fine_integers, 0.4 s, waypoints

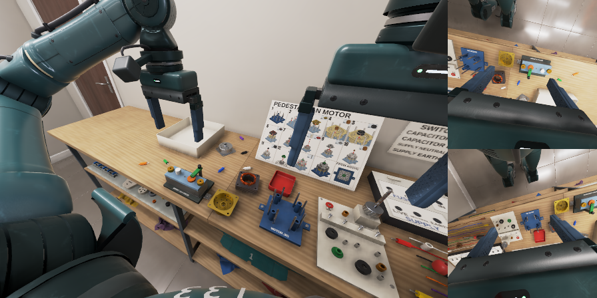R 288 -18 368, 0 0 -100, 0 100 0, 110. L 319 291 328, 0 0 -100, 0 100 0, 110. Base. Head 30 35. Camera 106 44 488, 71 41 -58, 50 -87 0
28809,-1778,36771,-15,-31398,-12,11000,31897,29056,32845,46,31374,-73,11000,0,0,0,5256,6123

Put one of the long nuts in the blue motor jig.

28773,-1795,36781,-14,-31403,-19,11000,31867,29038,32856,46,31371,-64,11000,3003,3600,214,5256,6122
